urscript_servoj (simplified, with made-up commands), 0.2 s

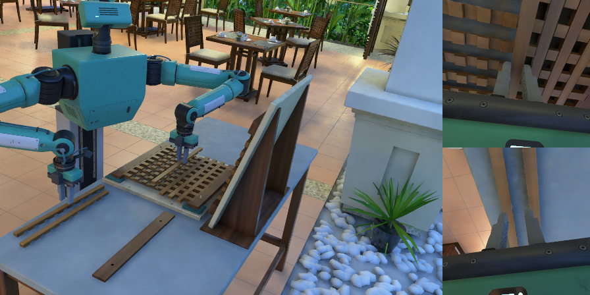R joints 72 81 -89 137 76 -81 -49, 368 -351 54, 0 0 -100, 96 27 0, 26. L joints 91 42 -102 128 -97 81 13, 423 138 79, 0 0 -100, 96 27 0, 17. Torso joints 613. Base. Camera 1467 -943 863, -56 71 -43, 74 66 13
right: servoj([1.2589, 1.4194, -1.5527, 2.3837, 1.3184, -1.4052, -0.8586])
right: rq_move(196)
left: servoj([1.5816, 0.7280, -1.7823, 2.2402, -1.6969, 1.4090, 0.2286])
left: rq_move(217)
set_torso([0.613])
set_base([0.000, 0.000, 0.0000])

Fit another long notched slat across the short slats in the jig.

right: servoj([1.2531, 1.3831, -1.5519, 2.3493, 1.3141, -1.4039, -0.8565])
left: servoj([1.5625, 0.7265, -1.7929, 2.2317, -1.7208, 1.3985, 0.2258])
left: rq_move(235)
set_base([0.000, 0.000, 0.0002])
